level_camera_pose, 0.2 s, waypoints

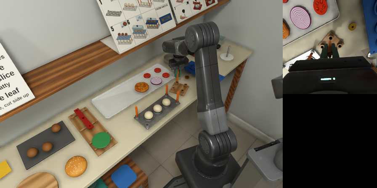R 185 841 1011, 1 100 0, 95 0 33, 12. Base. Camera 935, -4 70 71, 100 5 0
R546710503501600500595500533012 B500500500

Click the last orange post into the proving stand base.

R544706495501600500594500535000
